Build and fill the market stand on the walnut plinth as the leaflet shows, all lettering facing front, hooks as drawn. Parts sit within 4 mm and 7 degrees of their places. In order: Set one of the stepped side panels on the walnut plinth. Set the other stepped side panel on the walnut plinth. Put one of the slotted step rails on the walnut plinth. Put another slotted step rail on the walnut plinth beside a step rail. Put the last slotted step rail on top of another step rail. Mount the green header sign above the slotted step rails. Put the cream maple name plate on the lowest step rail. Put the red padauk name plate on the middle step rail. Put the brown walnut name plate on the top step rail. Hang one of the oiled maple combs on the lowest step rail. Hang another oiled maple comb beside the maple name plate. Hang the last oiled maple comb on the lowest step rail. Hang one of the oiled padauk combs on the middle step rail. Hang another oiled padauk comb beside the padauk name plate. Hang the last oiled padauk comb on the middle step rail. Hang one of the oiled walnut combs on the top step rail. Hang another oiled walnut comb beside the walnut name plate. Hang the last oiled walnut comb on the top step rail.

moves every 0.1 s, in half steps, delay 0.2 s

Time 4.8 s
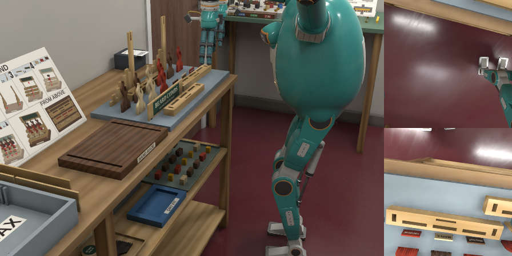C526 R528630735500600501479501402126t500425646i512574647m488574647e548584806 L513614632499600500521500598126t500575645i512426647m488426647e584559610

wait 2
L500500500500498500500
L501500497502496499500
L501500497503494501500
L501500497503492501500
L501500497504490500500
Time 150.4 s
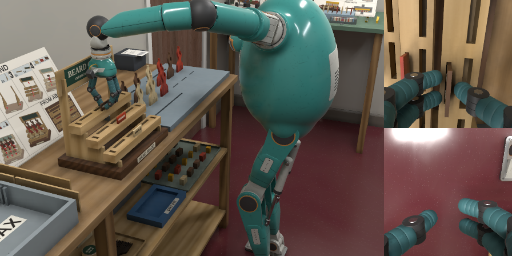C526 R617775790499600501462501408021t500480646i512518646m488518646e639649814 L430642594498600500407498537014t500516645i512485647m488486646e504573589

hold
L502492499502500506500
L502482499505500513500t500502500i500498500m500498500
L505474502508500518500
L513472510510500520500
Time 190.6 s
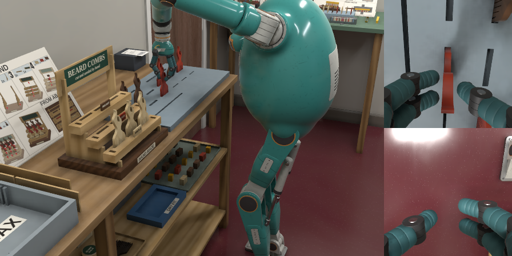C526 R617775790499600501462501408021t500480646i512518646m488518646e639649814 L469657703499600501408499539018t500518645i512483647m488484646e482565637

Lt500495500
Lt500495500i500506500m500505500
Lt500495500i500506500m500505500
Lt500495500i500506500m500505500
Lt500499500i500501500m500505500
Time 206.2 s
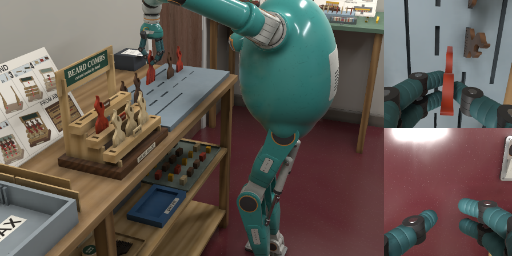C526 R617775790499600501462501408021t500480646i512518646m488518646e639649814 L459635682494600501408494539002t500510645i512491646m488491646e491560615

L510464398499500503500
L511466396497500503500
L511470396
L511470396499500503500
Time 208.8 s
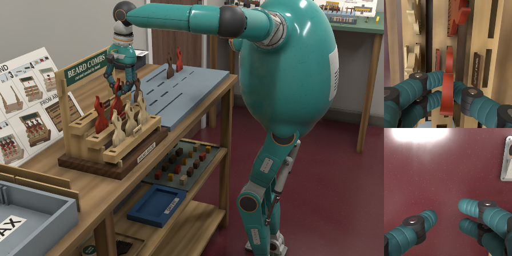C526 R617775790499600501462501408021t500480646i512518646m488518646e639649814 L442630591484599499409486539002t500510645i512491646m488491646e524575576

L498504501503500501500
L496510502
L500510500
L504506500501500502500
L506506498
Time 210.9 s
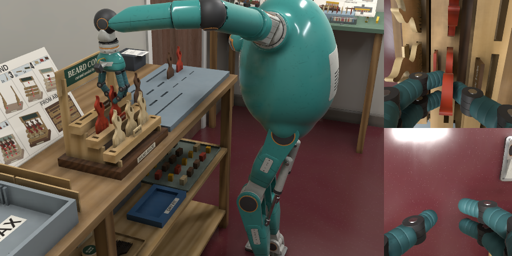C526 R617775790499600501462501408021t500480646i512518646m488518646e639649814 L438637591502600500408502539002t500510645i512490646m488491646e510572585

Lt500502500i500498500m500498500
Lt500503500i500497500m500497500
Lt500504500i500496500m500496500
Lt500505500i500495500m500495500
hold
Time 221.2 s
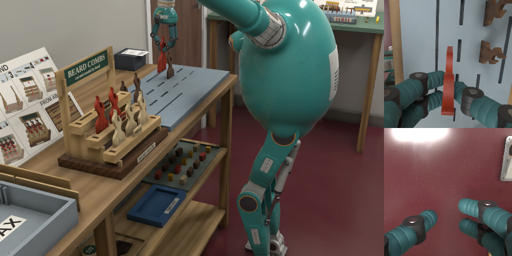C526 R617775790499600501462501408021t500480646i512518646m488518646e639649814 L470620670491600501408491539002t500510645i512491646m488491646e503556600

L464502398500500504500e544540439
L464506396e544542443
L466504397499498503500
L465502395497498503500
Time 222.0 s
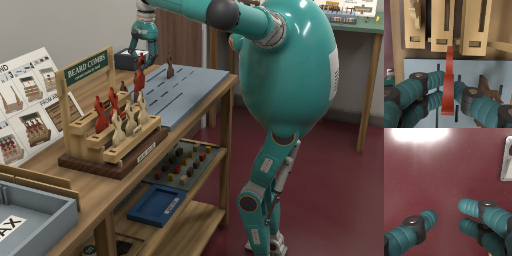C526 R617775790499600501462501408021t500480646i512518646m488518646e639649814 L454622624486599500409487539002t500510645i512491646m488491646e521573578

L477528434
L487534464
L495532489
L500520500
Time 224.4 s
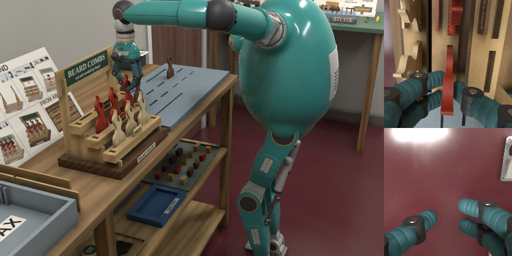C526 R617775790499600501462501408021t500480646i512518646m488518646e639649814 L446633609499600502408498539002t500510645i512491646m488491646e516572581

hold
L498508501499500498500
L496516502498500496500
L496518502498500494500
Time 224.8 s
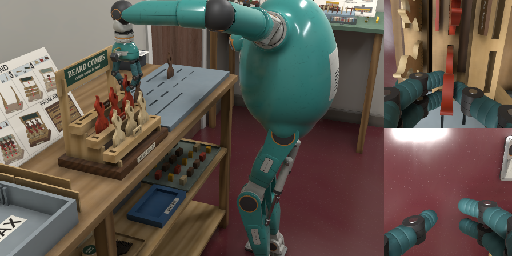C526 R617775790499600501462501408021t500480646i512518646m488518646e639649814 L446634609499600502408499539002t500510645i512491646m488491646e516572581

L497516499498500494500t500483492i500513494m500514494
L497510499t500494497i500505498m500505498
Lt500501500i500499500m500499500
Lt500502500i500498500m500498500
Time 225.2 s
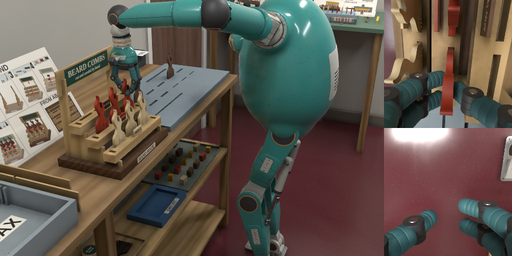C526 R617775790499600501462501408021t500480646i512518646m488518646e639649814 L445637609503600500408502539003t500510645i512490646m488491647e513571583

Lt500503500i500497500m500497500
Lt500504500i500496500m500496500
Lt500506500i500495500m500494500
Lt500504500
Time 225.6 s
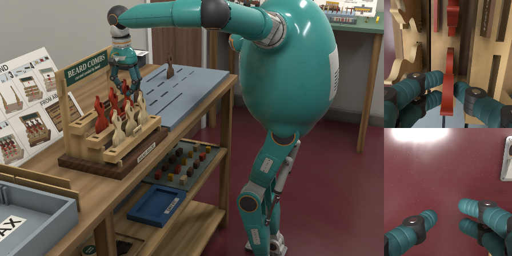C526 R617775790499600501462501408021t500480646i512518646m488518646e639649814 L445637609503600500408502539010t500514645i512487647m488487647e513571583

Lm500497500
hold
L500498500
L500482500
L500464500
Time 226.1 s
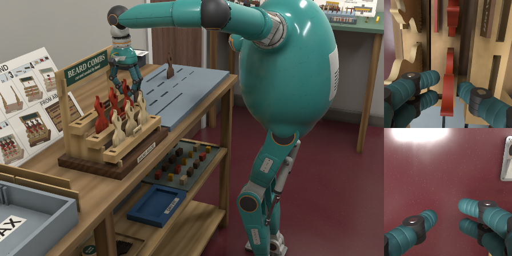C526 R617775790499600501462501408021t500480646i512518646m488518646e639649814 L445637609503600500408502539018t500518645i512483647m488483647e513571583

L500448500
L502436499t500504500i500496500m500496500
L513428495t500512500i500487500m500488500
L524422490t500513500i500486500m500487500
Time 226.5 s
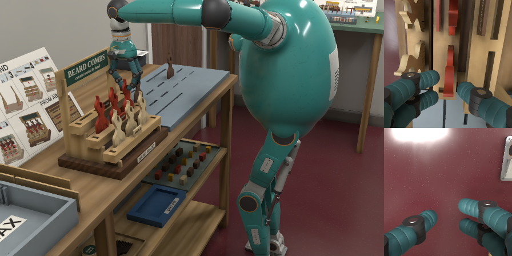C526 R617775790499600501462501408021t500480646i512518646m488518646e639649814 L445628609502600501408502539018t500518645i512483647m488483647e514570583

L536418487i500490500
L544416491
L537430522
L524448559
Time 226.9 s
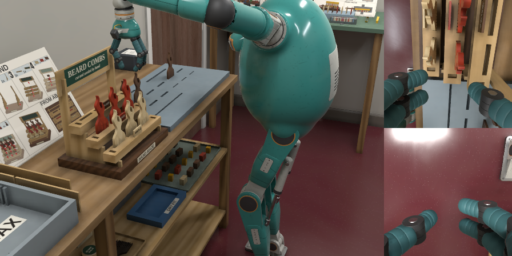C526 R617775790499600501462501408021t500480646i512518646m488518646e639649814 L452611607502600501408502539044t500531645i512470647m488470647e519570580

L506472588e477468529
L494492600
L491500599
L493504587
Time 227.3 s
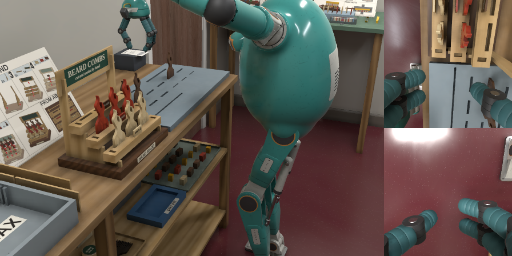C526 R617775790499600501462501408021t500480646i512518646m488518646e639649814 L456601621502600500408502539046t500532645i512469647m488469647e514564586

L493500566
L494500544
L498500520
hold
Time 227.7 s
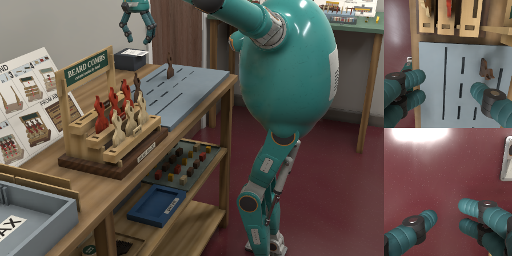C526 R617775790499600501462501408021t500480646i512518646m488518646e639649814 L454601638503600500408502539046t500532645i512469647m488469647e509560593

hold
hold
hold
hold
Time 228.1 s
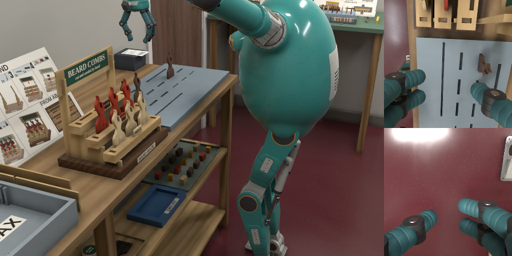C526 R617775790499600501462501408021t500480646i512518646m488518646e639649814 L454601639503600501408502539046t500532645i512469647m488469647e508559593

L499502503500502500500
L498504510503504501500
L495504519505508502500
L493506529509514505500
L491510541511520506500
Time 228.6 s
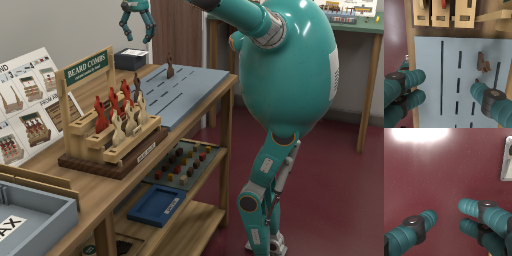C526 R617775790499600501462501408021t500480646i512518646m488518646e639649814 L453602641502600502409501542046t500532645i512469647m488469647e508559593

L490512550514522507500e495496509
L488514559518526508500e496492510
L489512567522530511500
L489514578522534512500
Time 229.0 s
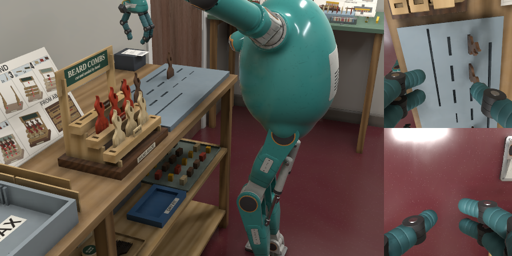C526 R617775790499600501462501408021t500480646i512518646m488518646e639649814 L451604652498599513418491557046t500532645i512469647m488469647e506558595

L490514586525536513500
L493512594528538516500
L496510601532540519500e485502515
L499508607534540520500e485500517
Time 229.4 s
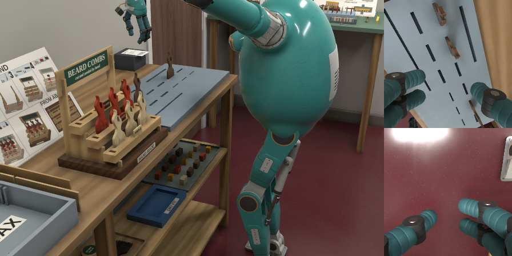C526 R617775790499600501462501408021t500480646i512518646m488518646e639649814 L449607672494595532438471573046t500532645i512469647m488469647e503559599

L502506610535538522500e482504518
L505502611539536525500e481508517
L506498610539534527500e478510520
L508492609541532531500e478512520
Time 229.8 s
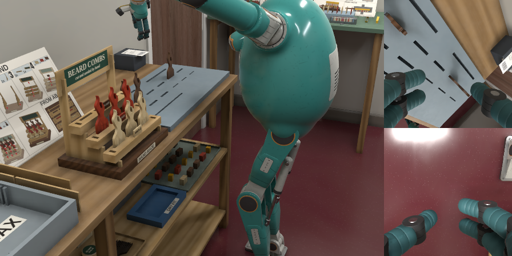C526 R617775790499600501462501408021t500480646i512518646m488518646e639649814 L449608696492582557467444576046t500532645i512469647m488469647e499560603

L509488605542528533500e478514520
L508488598542522533500e477516523
L507484590540516535500e477518523
L504486583539510536500e477518523
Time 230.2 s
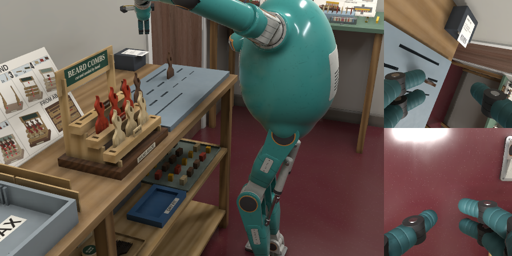C526 R616775790499600502462501408021t500480646i512518646m488518646e639649814 L451605720490559580499419559046t500532645i512469647m488469647e493562608

L502486573537504537500e475524523
L497484562534498536500e476526521
L492488549530490535500e477528523
L487496538523484536500e477530523
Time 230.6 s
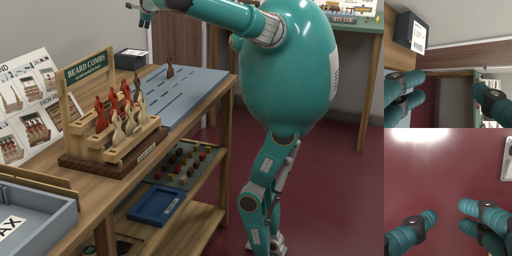C526 R617775790499600501462501408021t500480646i512518646m488518646e639649814 L451601736481531593524410535046t500532645i512469647m488469647e488566614

L488496529521480535500e479530522
L483506518515476531500e479532522
L482508508510474528500e482530520
L480516498504470526500e482530520
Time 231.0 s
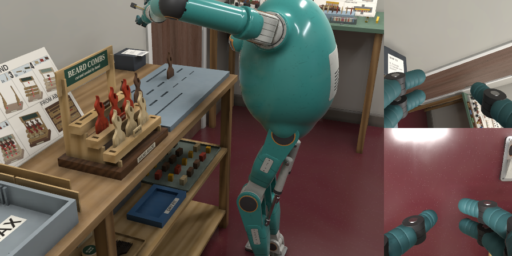C526 R617775790499600501462501408021t500480646i512518646m488518646e639649814 L448600743462511592542414527046t500532645i512469647m488469647e484573619

L481522491499468524500e484530519
L483530485493468520500e484532519
L485526480491468519500e488528518
L486536476486468514500e488530518
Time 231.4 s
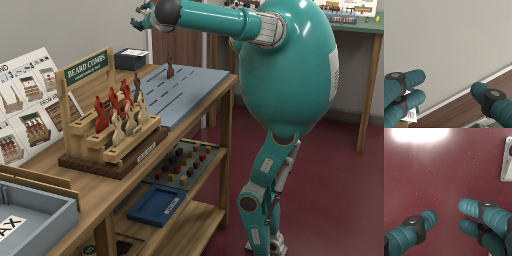C526 R616775790499600501462501408021t500480646i512518646m488518646e639649814 L443604741441502581550422538046t500532645i512469647m488469647e480579623

L489532472484470513500e491528515
L492536471483472511500e491526515
L497532471482474509500e493524514
L499532472481478506500e494522511
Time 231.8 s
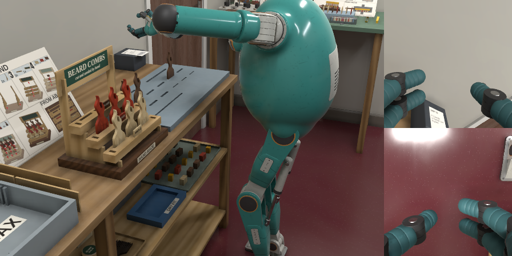C526 R617775790499600501462501408021t500480646i512518646m488518646e639649814 L440612734424504565546433558046t500532645i512469647m488469647e478585626

L499528472483480505500e495518509
L501526476484484504500e495518509
L502520480486486503500e497514508
L502516484488488503500e497512508
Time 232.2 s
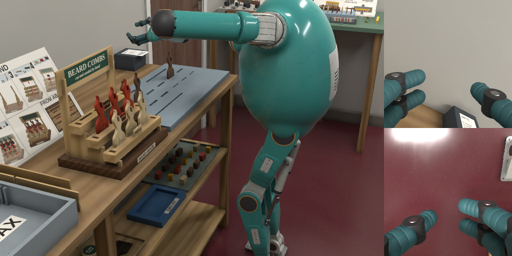C526 R617775790499600501462501408021t500480646i512518646m488518646e639649814 L440619728415508552539443573046t500532645i512469647m488469647e477590628

L502512488492492501500e498508505
L501510491494494500500e499506503
L500504496
L502500499
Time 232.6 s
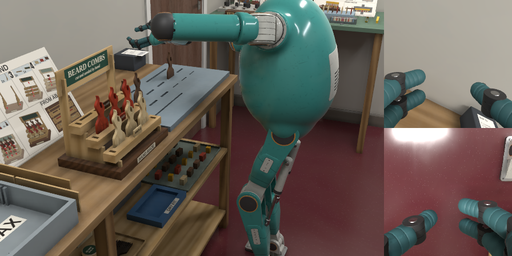C526 R617775790499600501462501408021t500480646i512518646m488518646e639649814 L440622725411511545534449579046t500532645i512469647m488469647e476592629

hold
hold
hold
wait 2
L500492500
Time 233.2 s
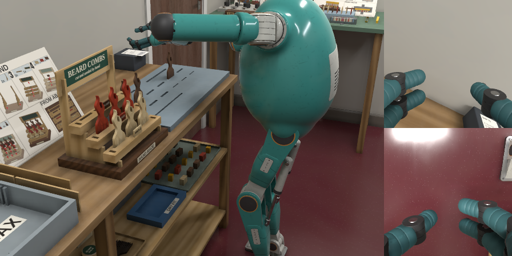C526 R617775790499600501462501408021t500480646i512518646m488518646e639649814 L440622725411511545534450579046t500532645i512469647m488469647e477592630

L502486499
hold
L502498499
hold
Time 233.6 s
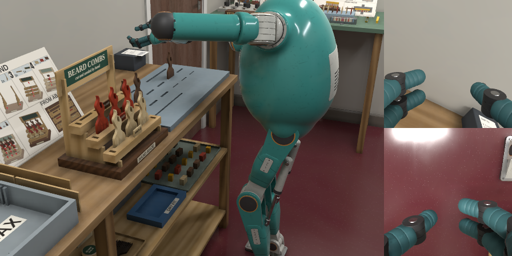C526 R617775790499600501462501408021t500480646i512518646m488518646e639649814 L441620725411510545534450579046t500532645i512469647m488469647e477591629

hold
L494506502
L489514505
L483528507
L480536508
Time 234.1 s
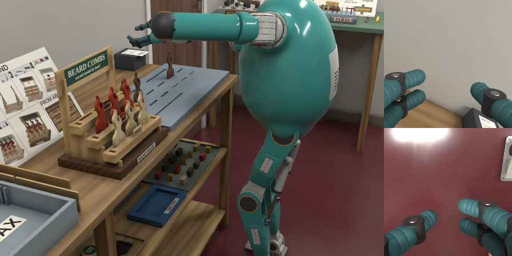C526 R617775790499600501462501408021t500480646i512518646m488518646e639649814 L440621725411510545534450579046t500532645i512469647m488469647e477592630

L483534507
L489524505
L494512502
hold
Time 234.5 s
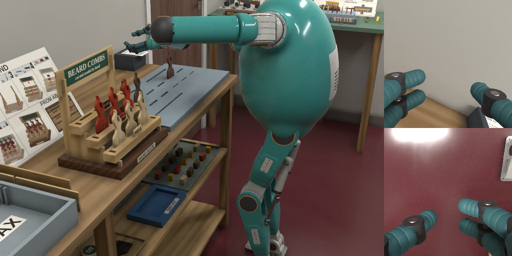C526 R617775790499600501462501408021t500480646i512518646m488518646e639649814 L436628726411511545534450579046t500532645i512469647m488469647e476596631

hold
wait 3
L500502500
L498506501
L498508501
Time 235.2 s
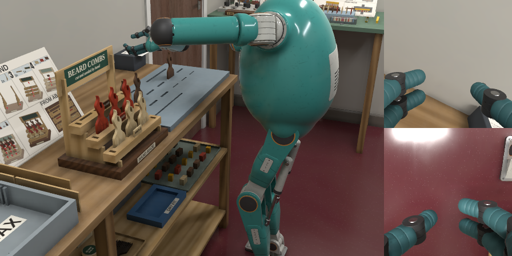C526 R617775790499600501462501408021t500480646i512518646m488518646e639649814 L436629727411510545534450579046t500532645i512469647m488469647e476596632

hold
hold
hold
B499502500
B497505500
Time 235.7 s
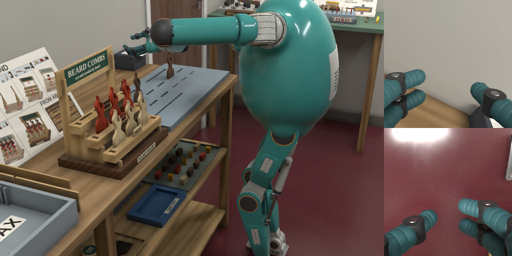C526 R617775790499600501462501408021t500480646i512518646m488518646e639649814 L435630727411510545534450579046t500532645i512469647m488469647e476597632

B494509500
B491514500
B489520500
B486524499
